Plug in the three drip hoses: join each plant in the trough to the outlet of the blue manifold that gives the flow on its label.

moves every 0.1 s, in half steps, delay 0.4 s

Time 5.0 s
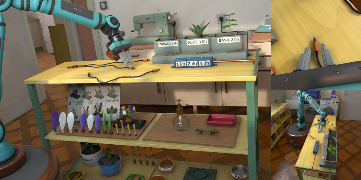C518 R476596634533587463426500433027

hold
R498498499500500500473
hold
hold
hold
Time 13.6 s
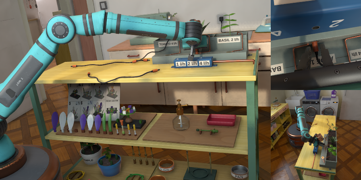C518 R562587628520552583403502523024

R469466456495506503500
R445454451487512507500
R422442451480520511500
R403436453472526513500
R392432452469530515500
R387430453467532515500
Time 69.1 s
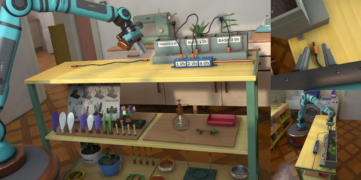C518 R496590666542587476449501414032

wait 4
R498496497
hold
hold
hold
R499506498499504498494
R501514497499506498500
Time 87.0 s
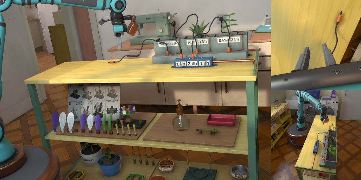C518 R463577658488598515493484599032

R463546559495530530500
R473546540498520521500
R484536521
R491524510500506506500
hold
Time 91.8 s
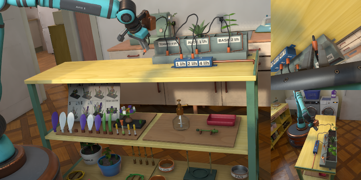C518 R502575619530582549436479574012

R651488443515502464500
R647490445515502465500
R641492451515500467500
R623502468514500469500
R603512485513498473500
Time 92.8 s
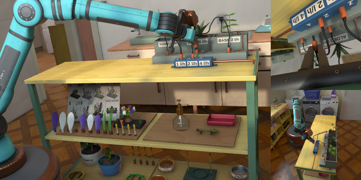C518 R559572598559549564428496570012

hold
hold
hold
R497504497
R497514494501500499500
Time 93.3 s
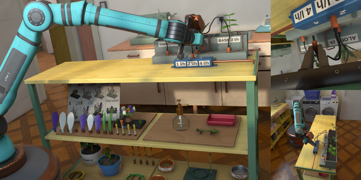C518 R566577601562542566427500568012

R496524493
R496528493
R497528494
R499524496
R499520499499500501500
R500514500
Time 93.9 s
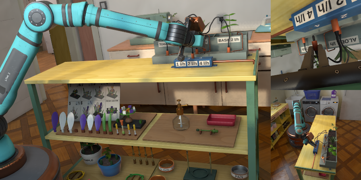C518 R566579601562542567427500568012

hold
hold
hold
hold
R499504499499500501500
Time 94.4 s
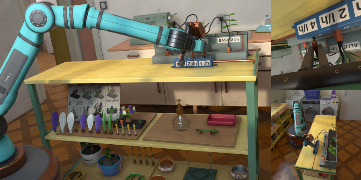C518 R566584600562542567427500568012

R500508500
R500514500497500503500
R500522500496500504500
R501528501494500505500
R501530501
R503536503494500505500
R503538503
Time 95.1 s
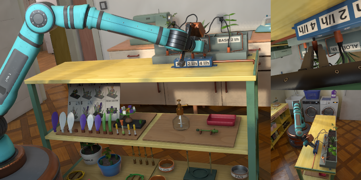C518 R566584600562542567427500568012

hold
hold
hold
hold
R501520501496500504500
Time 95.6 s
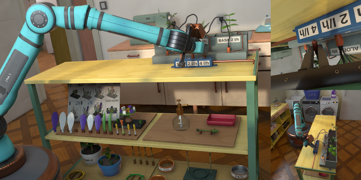C518 R566586600561544566427501568012

R500512500497500503500
R499502499500500500500
R499494499
R499494499501500499500
hold
R499492499
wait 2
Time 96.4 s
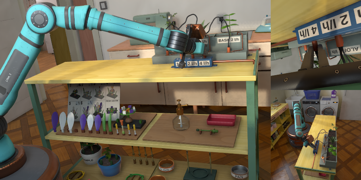C518 R566586600561543566426500568012

R499492499500500497512
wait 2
R499498499500500500500
R497498497
R495496494
R486490488
R477480478
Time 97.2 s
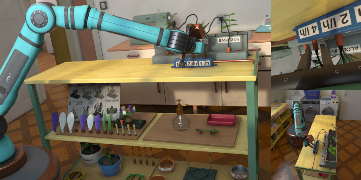C518 R566586600561543566426501568024

R463470463
R451460447
R442454437500498500500
R438452429497496503500
R440448422493486507508
R442450415484472512500
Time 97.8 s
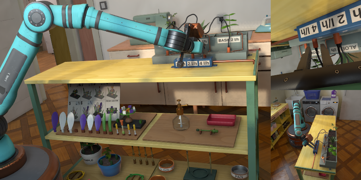C518 R563584597561543566426501568024

R446450404473462521500
R447452399463460527500
R453456406463466527500
R463464426466476521500
R477476451476486514500
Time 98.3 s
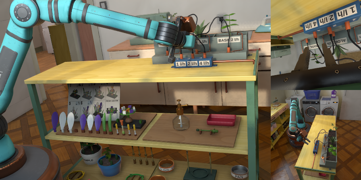C518 R552575584556547568422501563032

R487486475
hold
hold
hold
hold
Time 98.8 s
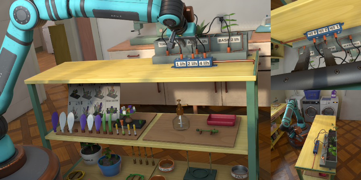C518 R544567567533568565411501545032

hold
hold
hold
R498498501
hold
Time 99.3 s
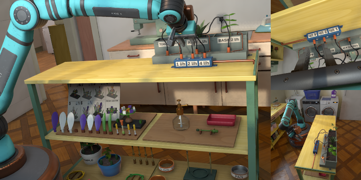C518 R543567566531571564410501544032

hold
hold
hold
hold
hold
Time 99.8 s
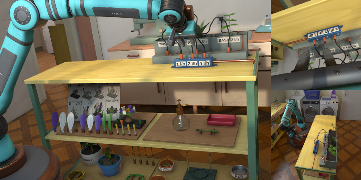C518 R543567566531571564410501544032

done
